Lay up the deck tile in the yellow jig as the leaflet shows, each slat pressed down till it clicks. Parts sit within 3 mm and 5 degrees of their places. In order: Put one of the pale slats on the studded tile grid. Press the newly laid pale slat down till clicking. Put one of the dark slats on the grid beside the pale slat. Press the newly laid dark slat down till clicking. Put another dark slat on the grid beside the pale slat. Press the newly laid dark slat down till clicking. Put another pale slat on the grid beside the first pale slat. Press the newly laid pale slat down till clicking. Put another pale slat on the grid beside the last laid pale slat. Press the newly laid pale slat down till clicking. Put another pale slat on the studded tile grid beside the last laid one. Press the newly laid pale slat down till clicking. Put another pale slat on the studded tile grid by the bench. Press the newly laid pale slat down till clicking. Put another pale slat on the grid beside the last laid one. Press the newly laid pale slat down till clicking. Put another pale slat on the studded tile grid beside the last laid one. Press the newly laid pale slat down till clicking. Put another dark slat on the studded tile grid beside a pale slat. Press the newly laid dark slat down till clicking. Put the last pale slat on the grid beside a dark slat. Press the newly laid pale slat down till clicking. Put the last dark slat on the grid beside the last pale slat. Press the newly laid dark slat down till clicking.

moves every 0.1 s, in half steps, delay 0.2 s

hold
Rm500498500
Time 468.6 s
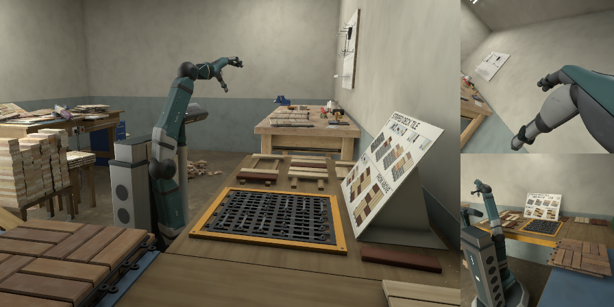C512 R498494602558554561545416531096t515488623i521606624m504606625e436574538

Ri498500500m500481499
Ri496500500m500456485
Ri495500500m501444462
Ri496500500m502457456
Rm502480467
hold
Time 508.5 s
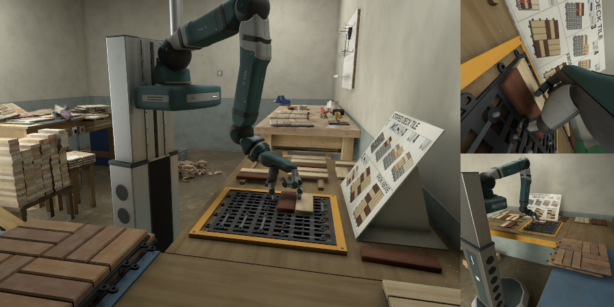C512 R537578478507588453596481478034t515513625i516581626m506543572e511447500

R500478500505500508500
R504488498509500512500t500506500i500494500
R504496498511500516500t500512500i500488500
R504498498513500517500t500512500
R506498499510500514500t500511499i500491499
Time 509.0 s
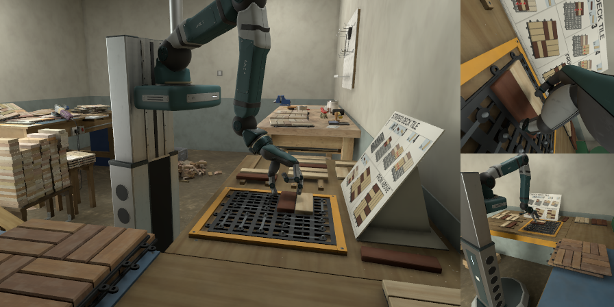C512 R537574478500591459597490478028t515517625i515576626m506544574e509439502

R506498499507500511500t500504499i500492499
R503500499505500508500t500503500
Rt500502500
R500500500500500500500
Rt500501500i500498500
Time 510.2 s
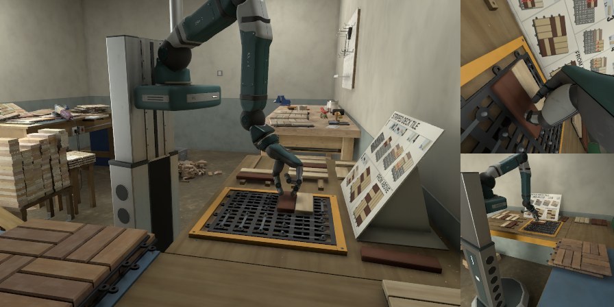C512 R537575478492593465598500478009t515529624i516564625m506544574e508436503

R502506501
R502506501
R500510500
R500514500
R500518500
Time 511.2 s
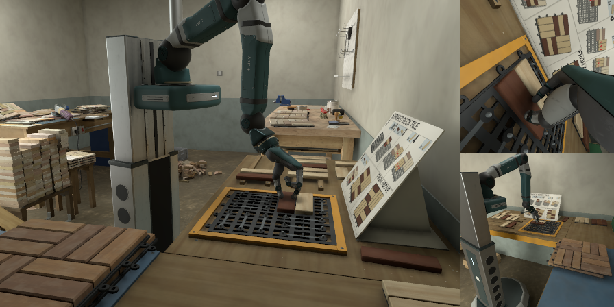C512 R537577478492593464598500478010t514529624i515564625m506544574e509438502

R500488500i499507501
R500480500t500498500i499507500
R497484501t499501500i500500499
hold
hold
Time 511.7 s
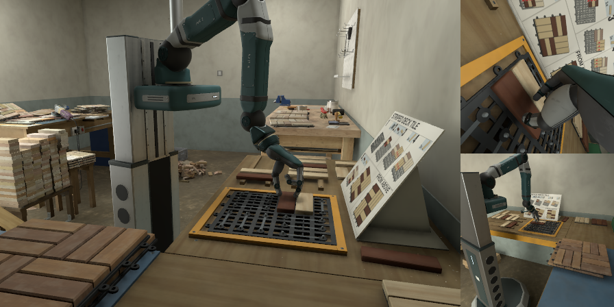C512 R537574478492593465598500478018t516524624i515571626m506544574e508435503

hold
R508494484503508495500t500493500i500507500
R518488464507520488500t500487500i500512500
R526484446510528480500
R531482435512534477500
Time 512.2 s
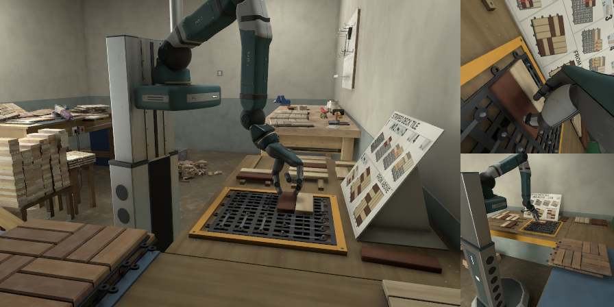C512 R538573476493594466596498474021t515522624i515572625m506544574e506435502

R536482423515540472500
R539484414516542467500
R540488409515542465500
R540492409516542463500
R541496408517540461500
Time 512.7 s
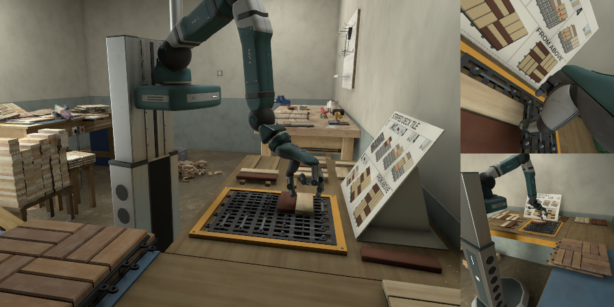C512 R549568456509597479578480441035t515512624i515581625m506544574e503438496

R541498408515538460500
R539502407516538458500
R539506407517536457500
R539512407517534457500
R539516411515530457500
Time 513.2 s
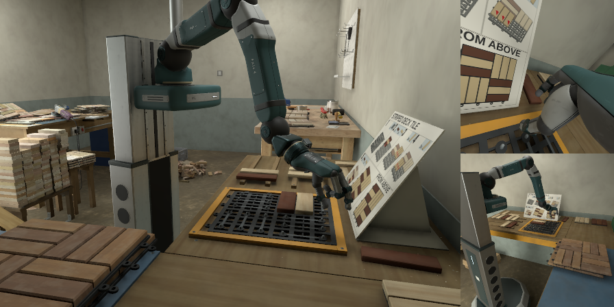C512 R561568431538591486540470414035t515512624i515581625m506544574e502451488

R532520421511526462500
R525524438509520470500
R515528460507512481500
R506530478502506489500
R501520491500502496500
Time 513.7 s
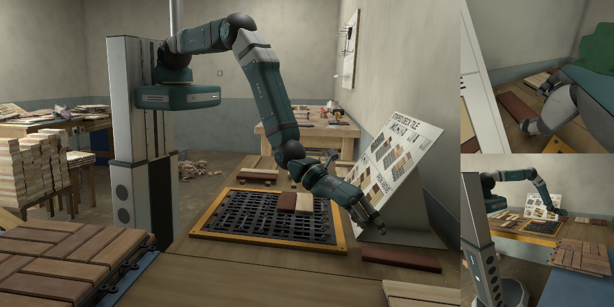C512 R571572410563576485509474404035t515512624i515581625m506544574e502470483

hold
hold
hold
R499516502
R501528503
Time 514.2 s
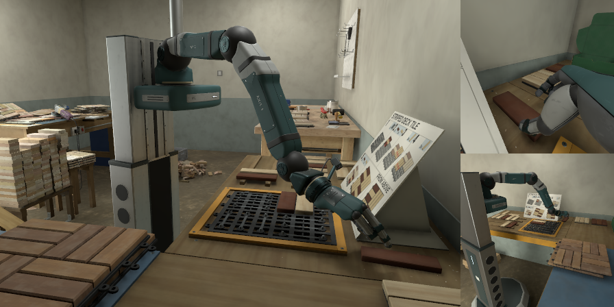C512 R572575408565574485506474404035t515512624i515581625m506544574e501474483

R498528499
R493520489500502500500
R485512479500504500500
R484502473498504499500
R486498477500504500500
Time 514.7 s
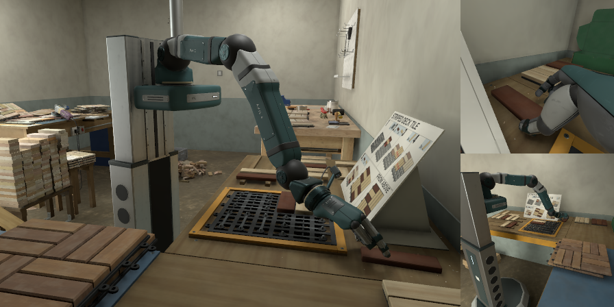C512 R571581407565574484506474404035t515512624i515581625m506544574e500480482

R490492482
R502482489504502500500
R517478496512502500500
R538486500522504499500
R553496498531506500500
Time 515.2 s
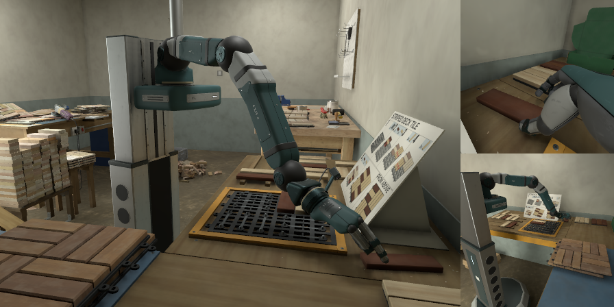C512 R569579402565575484503477403035t515512624i515581625m506544574e500478482

R550502498529506502500
R539502498522504502500
R522500499512502500500
hold
R500500500500500500500
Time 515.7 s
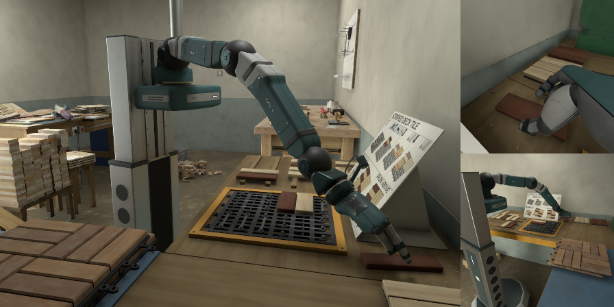C512 R581578402564577499498499400035t515512624i515581625m506544574e502484484

hold
hold
R498504499500504493500
R494510499500508486500
R494514499499510483500
R496516500500508486500
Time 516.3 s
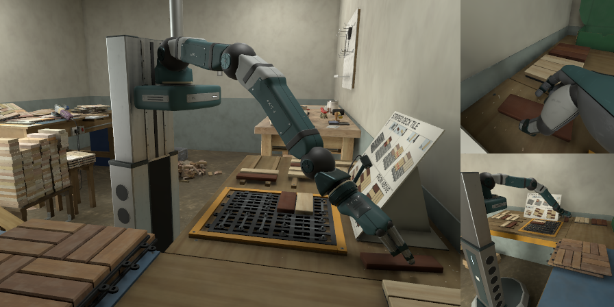C512 R581579402568573497495500400035t515512624i515581625m506544574e502485484

R496520500500504493500
R498520499499502497500
hold
R500504500
hold
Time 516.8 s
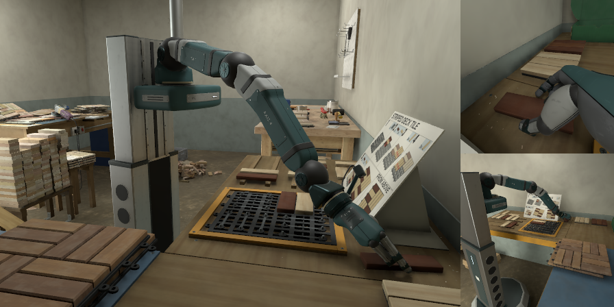C512 R580583402573568494491500400035t515512624i515581625m506544574e501490485

Rt500506500i500495500
hold
Ri500495500
Rt500504500i500496500
Rt500499500i500496500
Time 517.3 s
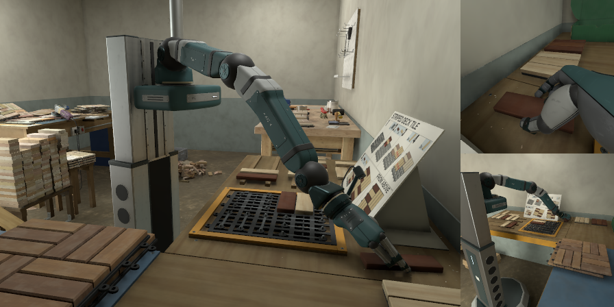C512 R580583402573568494491500400028t515517624i515576625m506544574e501491485

Rt500502500i500498500
Rt501507499i501494499m500500498
Rt501513498i501490498m500500497
Rt501513498i502489498m500500497
Rt500514498i501488498m500500497
Rm500500497
Rt501513498m500500497
Rm500500497
R500488500
R500464500m500500497
R488452504
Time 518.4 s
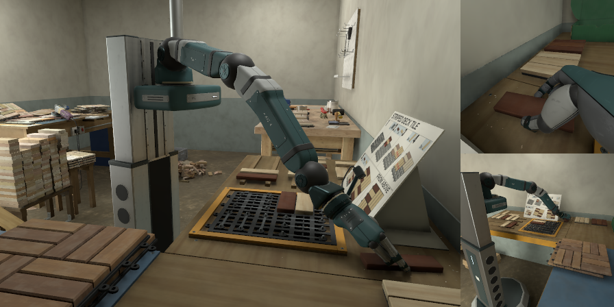C512 R580583402573568494491500400025t515519624i515575625m506544567e501489485

R468456513499500502500
R446466523499500506500m500501498
R423478533499502509500
R409484540499502509500
R406486545498502511500
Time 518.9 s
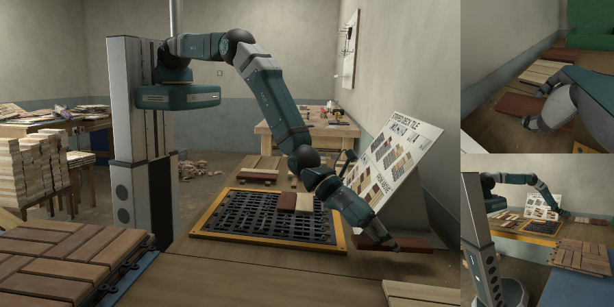C512 R571573405571570492491499400026t515519624i515575625m506544564e500468482

R414484552497496517500
R428480564497488524500
R452474574496478533500
R487470579495466539500
R513472578494458541500
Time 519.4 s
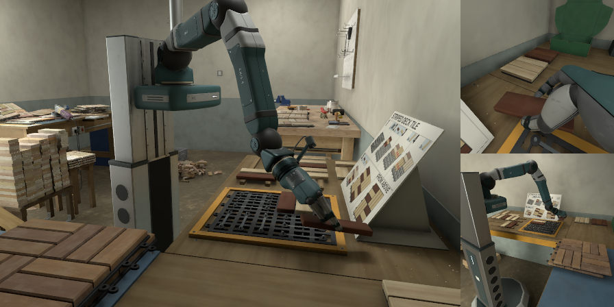C512 R548568420559580493496495400026t515519624i515575625m506545564e494447484

R530476577494454541500
R536478574493452538500
R537480573493450538500
R537484573492450535500
R535486573493450534500
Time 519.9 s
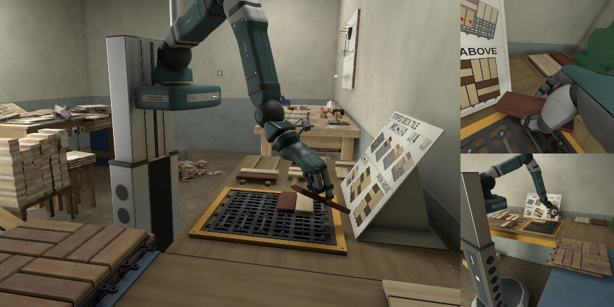C512 R552562441527596505538494408026t515519624i515575625m506545564e498434494

R533490572494448532500
R530492573493448531500
R530494573494448529500
R532498574493448526500
R531500571494450525500
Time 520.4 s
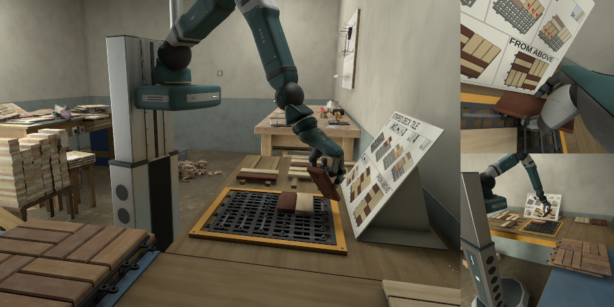C512 R559559459494600503577506437026t515519624i515575625m506545564e503429504

R530502566495454520500
R527504555495462516500
R523504543498474511500
R515504528499484506500
R508502514
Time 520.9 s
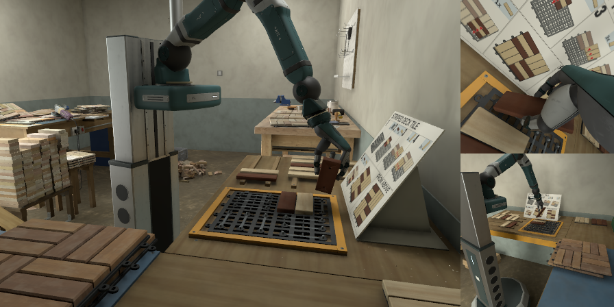C512 R566559475476597491594521473026t515519624i515575625m506545564e509429511

hold
hold
hold
R500514500500500500500
R498528499499498502500
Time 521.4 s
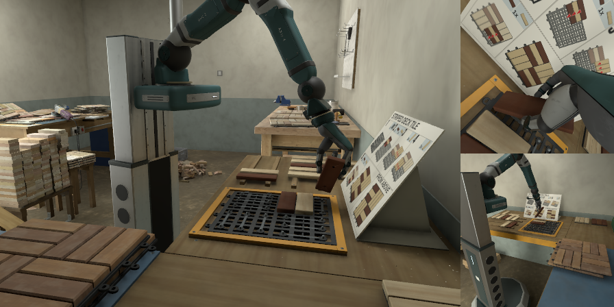C512 R567560478475596489595523477026t515519624i515575625m506545564e510429512

R498530492
R493526484497498501500
R489528477
R487532475497500501500
R488536481497500501500
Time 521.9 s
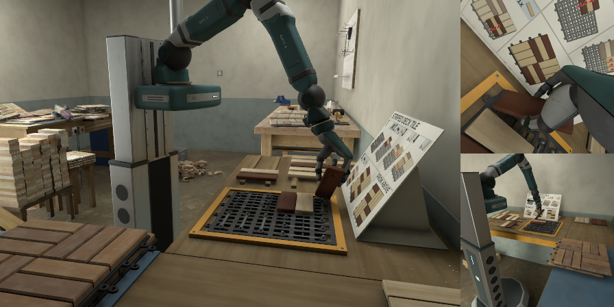C512 R566567476474596488595523479026t515519624i515575625m506545564e512435509

R487536487
R489530491
R493524496
R496514500
hold
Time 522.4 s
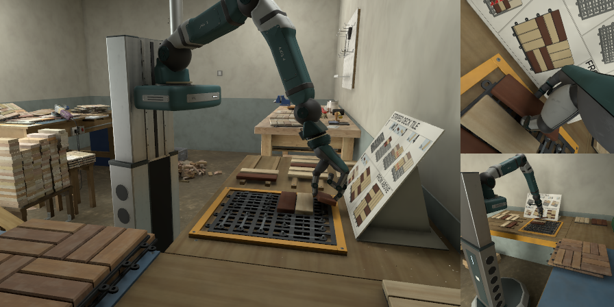C512 R563576472473595486595523478026t515519624i515575625m506545564e513442506

R500500500498498499500
hold
R500500500500500500500
hold
R499500497500498500500
